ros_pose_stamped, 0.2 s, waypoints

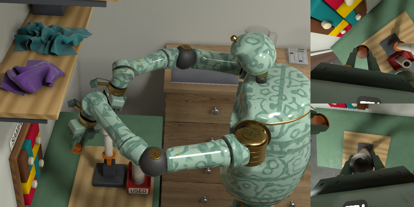R 592 91 309, 28 17 -94, 52 -85 1, 48. L 645 246 294, 35 1 -94, -59 -77 -23, 30. Base. Camera 64 1539 1481, 19 -79 -58, -97 -25 3
right_pose: {position: {x: 0.5924, y: 0.0909, z: 0.3091}, orientation: {x: -0.949, y: -0.269, z: -0.161, w: 0.042}}
right_gripper: {position: 0.0484}
left_pose: {position: {x: 0.6454, y: 0.2464, z: 0.2944}, orientation: {x: -0.926, y: 0.333, z: -0.167, w: 0.065}}
left_gripper: {position: 0.0305}
base: {forward: 0.0000, left: 0.0000, turn_left: 0.000}

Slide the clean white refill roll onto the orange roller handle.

right_pose: {position: {x: 0.5921, y: 0.0909, z: 0.2924}, orientation: {x: -0.949, y: -0.268, z: -0.161, w: 0.042}}
right_gripper: {position: 0.0473}
left_pose: {position: {x: 0.6453, y: 0.2462, z: 0.2946}, orientation: {x: -0.926, y: 0.333, z: -0.167, w: 0.065}}
left_gripper: {position: 0.0014}
